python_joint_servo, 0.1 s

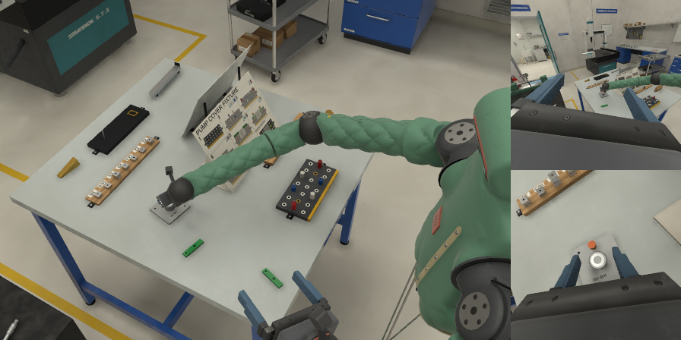R joints 61 35 -75 71 -153 75 87, 1008 -354 74, 47 -44 -76, -68 -73 0, 58. L joints 30 45 23 142 -89 71 -8, 527 308 692, 65 -76 -7, -74 -61 -30, 110. Torso joints 888. Base. Camera 468 743 1491, 12 -66 -74, -99 -15 -3
right.servo_j([1.059, 0.602, -1.305, 1.244, -2.672, 1.307, 1.525])
right.gripper.move(0.058)
left.servo_j([0.519, 0.781, 0.396, 2.483, -1.553, 1.247, -0.143])
left.gripper.move(0.110)
torso.move(0.888)
base.move(0.000, 0.000, 0.000)

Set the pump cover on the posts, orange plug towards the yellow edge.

right.servo_j([1.054, 0.596, -1.306, 1.230, -2.675, 1.296, 1.526])
